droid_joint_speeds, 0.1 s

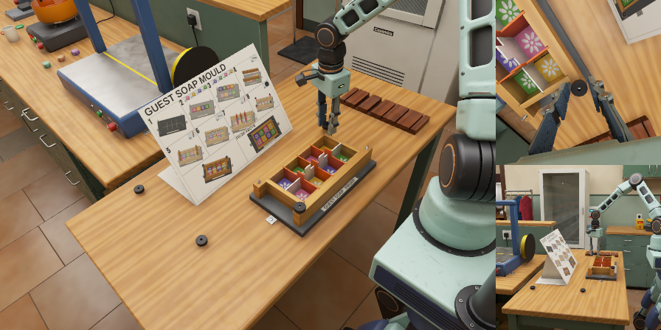R joints 56 38 43 110 -36 47 -67, 457 -177 92, 0 0 -100, 96 -28 0, 38. Torso joints 412. Base. Camera -33 522 774, 56 -44 -70, -69 -72 -10

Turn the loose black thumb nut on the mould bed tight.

[0.45, 0.32, 0.68, 0.00, -0.60, 0.31, -1.79, 0.73, -0.008, 0.000, 0.000, 0.00]
